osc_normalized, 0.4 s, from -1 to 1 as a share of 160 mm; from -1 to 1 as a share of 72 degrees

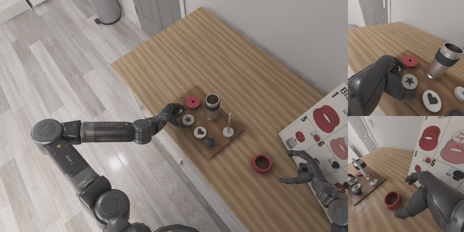R 588 68 941, -39 66 -64, 86 51 0, 86, tips 15 -3 124, 24 97 125, 6 97 126, -10 40 66, -22 39 59. L 420 449 899, 63 -33 -71, -46 -89 0, 45, tips 15 -6 125, 15 -88 126, 6 -44 74, -10 -40 66, -22 -39 60. Base. Camera 224 -10 1804, 16 47 -87, 84 -52 -13

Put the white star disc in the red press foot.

[0.000, 0.000, 0.000, 0.000, 0.000, 0.000, -0.79, 0.000, 0.000, 0.000, 0.000, 0.000, 0.000, 0.000, 0.000, 0.000, 0.000, 0.000, 0.000, 0.000, 0.000, 0.000, 0.036, -0.019, -0.084, -0.002, 0.003, 0.000, 0.29, 0.001, -0.031, 0.000, 0.006, 0.034, 0.000, 0.000, 0.000, 0.000, 0.000, 0.000, 0.000, 0.000, 0.000, 0.000, 0.000, 0.000, 0.000]
